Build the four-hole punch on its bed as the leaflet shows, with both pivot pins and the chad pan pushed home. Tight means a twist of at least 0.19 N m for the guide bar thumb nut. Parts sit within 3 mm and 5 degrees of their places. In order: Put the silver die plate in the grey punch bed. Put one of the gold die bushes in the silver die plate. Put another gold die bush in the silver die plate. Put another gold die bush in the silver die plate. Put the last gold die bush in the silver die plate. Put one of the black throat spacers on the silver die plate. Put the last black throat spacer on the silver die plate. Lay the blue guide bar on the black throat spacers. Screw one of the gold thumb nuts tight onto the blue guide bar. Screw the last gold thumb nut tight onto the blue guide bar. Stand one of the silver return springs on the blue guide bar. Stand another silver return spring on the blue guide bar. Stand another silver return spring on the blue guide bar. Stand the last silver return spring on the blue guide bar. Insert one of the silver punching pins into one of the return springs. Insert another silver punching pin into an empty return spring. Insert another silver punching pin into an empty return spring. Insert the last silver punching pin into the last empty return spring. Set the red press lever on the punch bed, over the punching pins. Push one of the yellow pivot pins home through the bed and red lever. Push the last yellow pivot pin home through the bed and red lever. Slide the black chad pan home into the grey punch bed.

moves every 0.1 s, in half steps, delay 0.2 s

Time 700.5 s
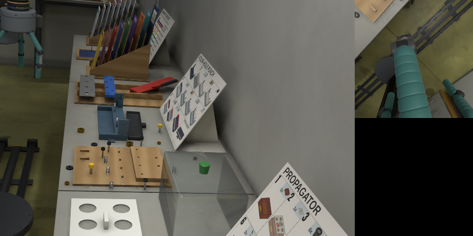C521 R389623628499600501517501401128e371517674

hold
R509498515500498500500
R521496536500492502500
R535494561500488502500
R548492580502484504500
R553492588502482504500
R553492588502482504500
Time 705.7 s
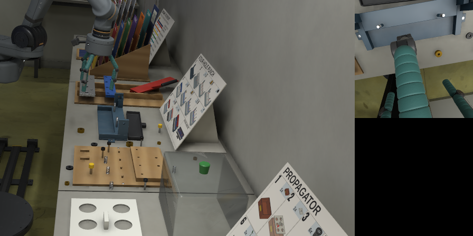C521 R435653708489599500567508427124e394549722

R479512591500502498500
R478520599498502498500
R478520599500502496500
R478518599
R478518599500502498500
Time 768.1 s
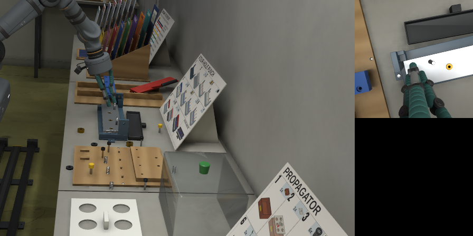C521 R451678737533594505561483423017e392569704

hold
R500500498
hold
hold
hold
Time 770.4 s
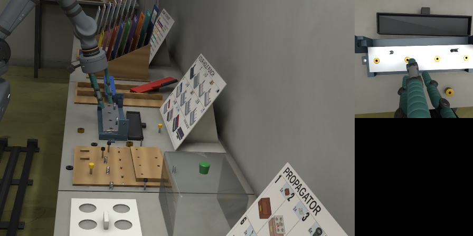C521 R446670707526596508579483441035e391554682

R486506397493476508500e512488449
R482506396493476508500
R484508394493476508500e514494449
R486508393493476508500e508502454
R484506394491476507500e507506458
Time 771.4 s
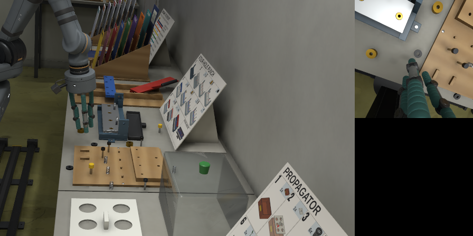C521 R438673649510599506598491482035e399550654

R484506392493476508500
R484506392491476507500
R486508393491476507500
R486512403493476508500
R490524429494484506500
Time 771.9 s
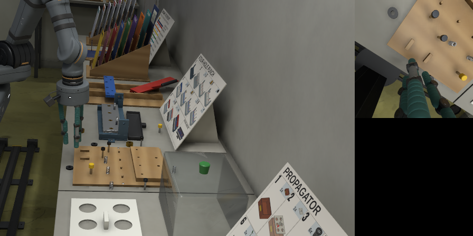C521 R434674620503600503600497505035e405552637

R495534459496492504500
R497524484498496502500
R500508496498498500500
hold
hold
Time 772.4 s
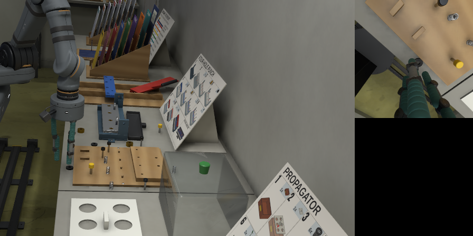C521 R432680607499600501599501516035e410555628

R504516500
R506530500498500500500
R504532500
R502524500
hold
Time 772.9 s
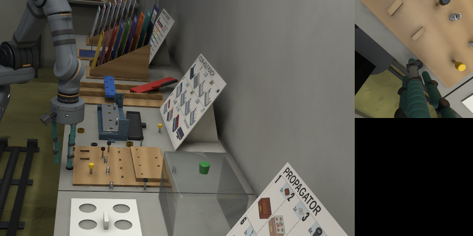C521 R433684607499600500599501517035e413558627

R500502500
hold
R500500500500500500486
hold
hold
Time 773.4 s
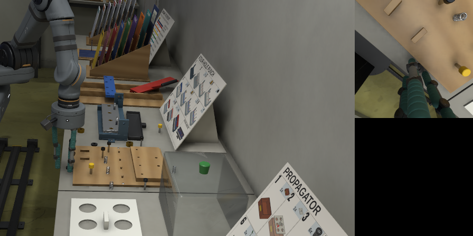C521 R433686607500600500599501516035e414559626

hold
hold
hold
hold
R500500500500500500505
hold
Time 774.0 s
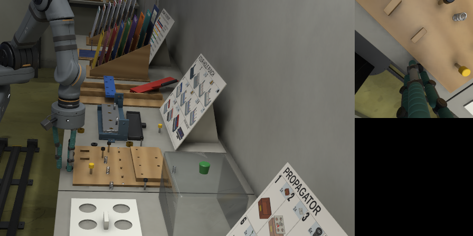C521 R433686607499600500599501516026e414559626

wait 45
R500500498
hold
hold
hold
R500488500
R500476504
R505466516500504500500
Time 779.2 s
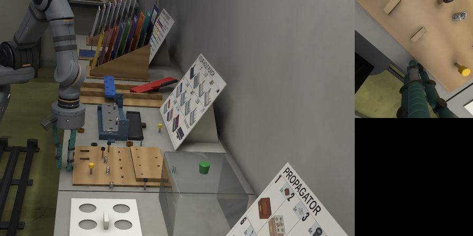C521 R433686607499600500599501516026e414559626

R511460533500512500500
R521468562500522500500
R529478589502530500500
R534484599502534500500
R534486599502536500500
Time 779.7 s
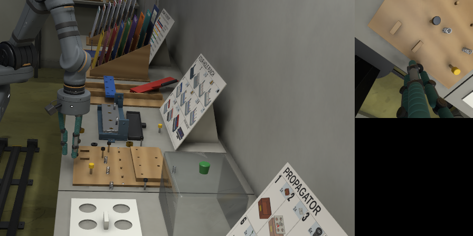C521 R437677620499600499600501501026e409554639

R533486597502536500500
R534486597502534498500
R534486599502534498500
R534486599502536498500
R534486599502536498500
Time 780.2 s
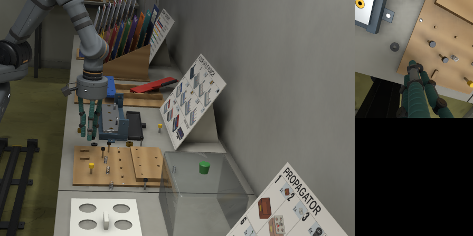C521 R445673644499600499596501471026e409554652

R534486597502534498500
R534486599502534498500
R534486599502536500500
R533486597502536500500
R533488593502534498500
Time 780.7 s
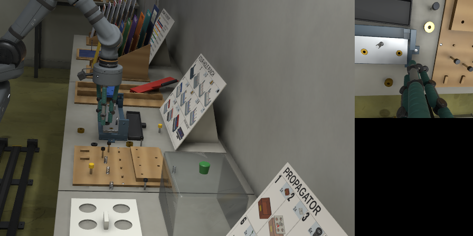C521 R455669671499600498581500441026e410556667

R526496574502526498500
R518506550502518498500
R510508523
R504502506
hold
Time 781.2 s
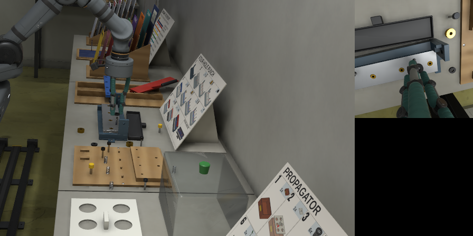C521 R462668690499600499564499423026e414562678

hold
hold
R502510498e500510504
R502518498
R500516498
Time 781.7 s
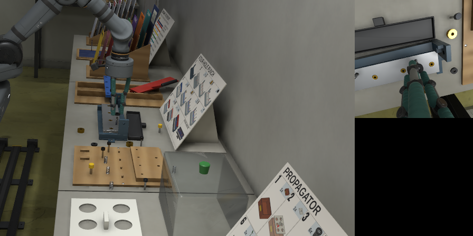C521 R462669690499600499564500423026e414562678

R500510498
hold
R500502498500502500500
hold
hold
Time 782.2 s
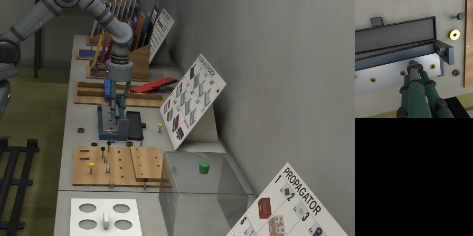C521 R462672690500600500564500423026e414564678

R500512498
R500520498
R500520498
R500514498
hold
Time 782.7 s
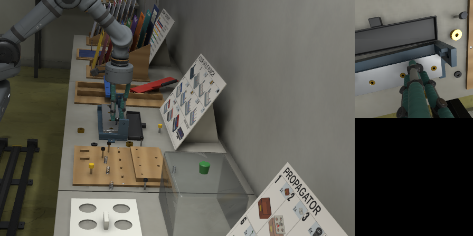C521 R462675690499600500563500423026e416565679

hold
R500506500
R498504500
hold
hold
hold
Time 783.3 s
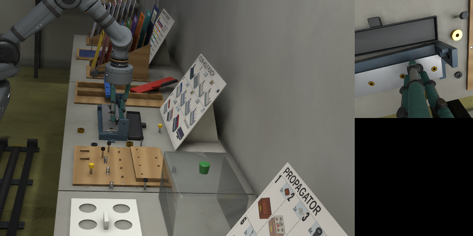C521 R462675690500600499563500423026e415565679

R500504498
R500506498
hold
hold
hold
R498504500
hold
R496504502
R498504500
hold
R500506500
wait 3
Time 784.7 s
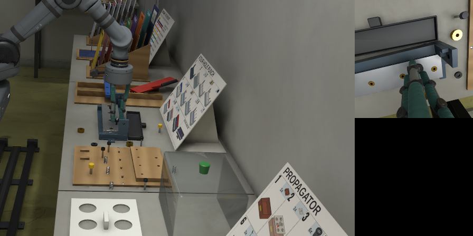C521 R462675690500600499563500423026e416565679

R500500498
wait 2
R500498498
R500498496
R500498494
R500498496
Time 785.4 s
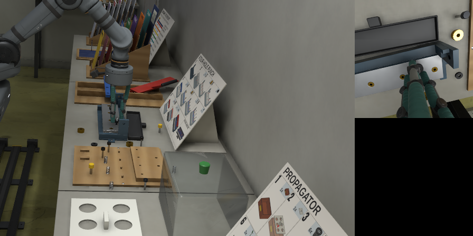C521 R462675690499600500563500423026e416565679

hold
R500500498
R500502498
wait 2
R500508498
R500516498
R500516498
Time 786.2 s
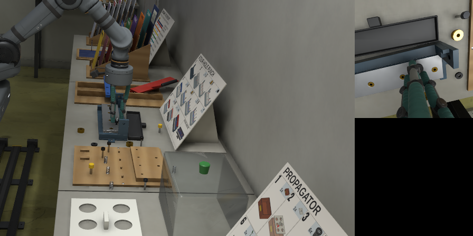C521 R462675690500600500563500423026e416565679

R500510498500500500510
R500506498500500500507
hold
hold
hold
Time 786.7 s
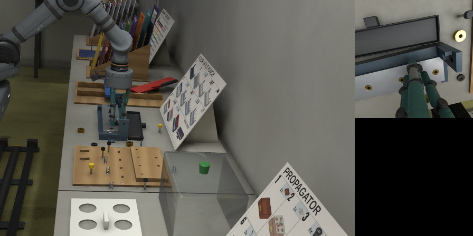C521 R462678690499600500563500423033e417567679

hold
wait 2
R500476500
R498450496
R492436479500506500500
R481440458500512500500
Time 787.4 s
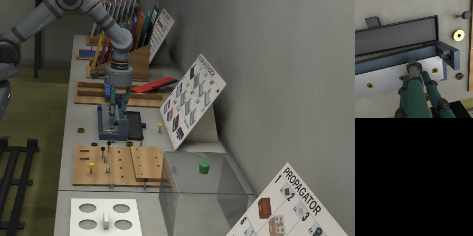C521 R462675690500600500563500423033e417566679

R473474436500518500500
R466512419500524502500
R465532415500526502500
R465534415498524502500
R464536419498524502500
